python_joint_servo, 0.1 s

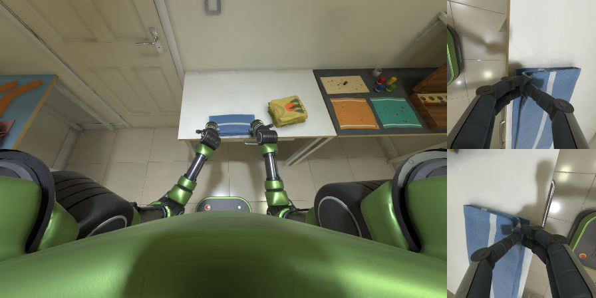R joints -4 -7 105 11 -40 162, 557 -181 809, 34 0 -94, -91 -26 -33, 0, tips 0 -10 145, 12 7 147, -12 5 147. L joints -27 -3 101 -34 -46 -140, 546 62 808, 34 0 -94, 94 2 34, 0, tips 0 11 145, 12 -5 146, -12 -7 146. Torso joints 619. Base. Head 0 66. Camera 92 0 1602, 41 0 -91, 0 -100 0
right.servo_j([-0.063, -0.123, 1.839, 0.185, -0.690, 2.827])
right.gripper.move(0.000)
right.move_thumb(0.000, -0.010, 0.145)
right.move_index(0.012, 0.007, 0.147)
right.move_middle(-0.012, 0.005, 0.147)
left.servo_j([-0.465, -0.057, 1.765, -0.593, -0.809, -2.441])
left.gripper.move(0.000)
left.move_thumb(0.000, 0.011, 0.145)
left.move_index(0.012, -0.005, 0.146)
left.move_middle(-0.012, -0.007, 0.146)
torso.move(0.619)
base.move(0.000, 0.000, 0.000)
head.move(-0.001, 1.152)

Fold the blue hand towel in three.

right.servo_j([-0.063, -0.134, 1.849, 0.185, -0.689, 2.827])
right.move_thumb(0.000, 0.012, 0.132)
right.move_index(0.012, -0.009, 0.138)
right.move_middle(-0.012, -0.011, 0.138)
left.servo_j([-0.471, -0.068, 1.778, -0.598, -0.814, -2.436])
left.move_thumb(0.000, -0.010, 0.133)
left.move_index(0.012, 0.010, 0.138)
left.move_middle(-0.012, 0.009, 0.138)
